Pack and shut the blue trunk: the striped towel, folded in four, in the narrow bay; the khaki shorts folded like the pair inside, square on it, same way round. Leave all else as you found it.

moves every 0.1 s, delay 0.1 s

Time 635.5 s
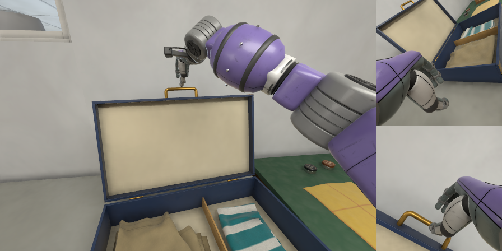C520 R493511399486582556480443579030t515525624i521570625m504570625r487571622e556517306 L400582275514597519443524422032t514477624i521430625m504430625r487429621e384542175 E486520

R498513510t500501500i500500501m500499500
R498513510t500498500i500499500
R498511508
R499508506t500498500i500499500
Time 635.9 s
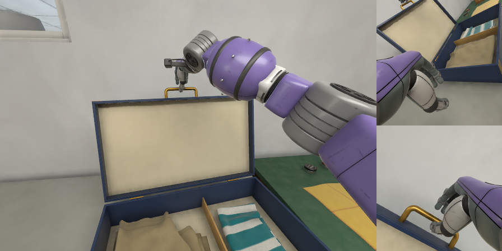C520 R492518404486582556480443579028t515525624i521568625m504569625r487570622e553521308 L400582275514597519443524422032t514477624i521430625m504430625r487429621e383542175 E486520

R499508506
R499509506
R498508505
R499507505
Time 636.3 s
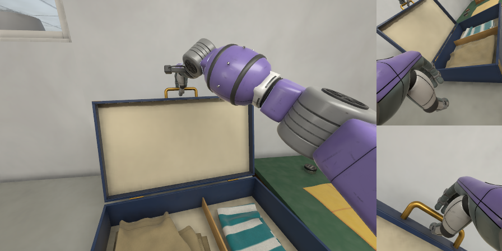C520 R492521406486582556480443579029t515525624i521568626m504569625r487570622e552522308 L400582275514597519443524422032t514477624i521430625m504430625r487429621e383542175 E486520

R499504503
hold
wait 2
Rt500503501i500497500m500497500r500497500
Rt500504500m500499500
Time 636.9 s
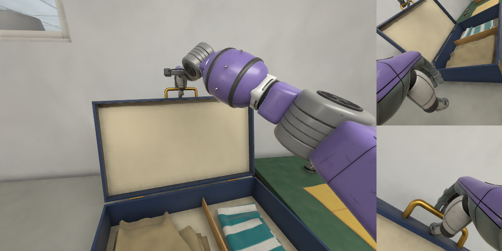C520 R491522407486582556480443579029t515525624i521568626m504569625r487570622e551523308 L400582275514597519443524422032t514477624i521430625m504430625r487429621e383542175 E486520

Rt500501500m500498500
Rt500503499i500497499
Rt500508498i500495498m500497499r500497500
Rt500503500i500498500m500496500
Rt500504500i500498500m500498500r500497500
